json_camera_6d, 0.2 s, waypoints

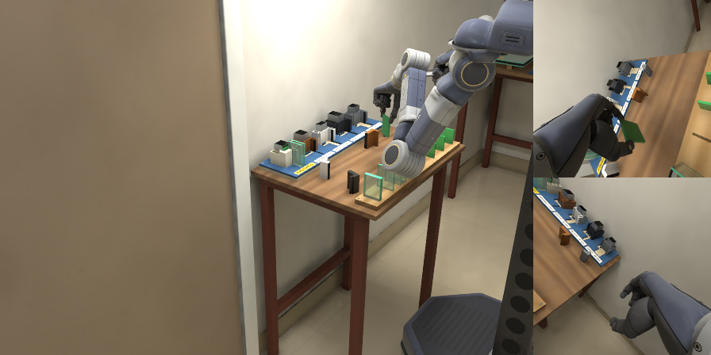R 653 -351 2128, 3 89 46, -90 -17 40, 25, tips 15 19 124, 15 75 126, 7 43 74, -10 40 66, -21 39 59. L 388 -197 1863, -12 90 41, 28 43 -86, 25, tips 15 -18 124, 15 -74 125, 7 -43 64, -10 -41 58, -21 -41 52. Base. Camera 880, -3 -88 -46
{"right": {"position": [0.653, -0.351, 2.128], "rotation": [-0.437, 0.426, -0.792, -0.899, -0.173, 0.403], "gripper": 0.025, "thumb": [0.015, 0.019, 0.124], "index": [0.015, 0.075, 0.126], "middle": [0.007, 0.043, 0.074], "ring": [-0.010, 0.040, 0.066], "little": [-0.021, 0.039, 0.059]}, "left": {"position": [0.388, -0.197, 1.863], "rotation": [0.952, -0.008, 0.306, 0.280, 0.428, -0.859], "gripper": 0.025, "thumb": [0.015, -0.018, 0.124], "index": [0.015, -0.074, 0.125], "middle": [0.007, -0.043, 0.064], "ring": [-0.010, -0.041, 0.058], "little": [-0.021, -0.041, 0.052]}, "base": [0.000, 0.000, 0.000]}

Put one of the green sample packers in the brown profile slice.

{"right": {"position": [0.653, -0.351, 2.128], "rotation": [-0.437, 0.426, -0.792, -0.899, -0.172, 0.403], "gripper": 0.025, "thumb": [0.015, 0.019, 0.124], "index": [0.015, 0.075, 0.125], "middle": [0.007, 0.043, 0.074], "ring": [-0.010, 0.040, 0.066], "little": [-0.021, 0.039, 0.059]}, "left": {"position": [0.344, -0.210, 1.870], "rotation": [0.984, 0.069, 0.166, 0.118, 0.454, -0.883], "gripper": 0.010, "thumb": [0.017, -0.039, 0.120], "index": [0.017, -0.052, 0.120], "middle": [0.007, -0.044, 0.063], "ring": [-0.010, -0.041, 0.057], "little": [-0.021, -0.041, 0.051]}, "base": [0.000, 0.000, 0.000]}
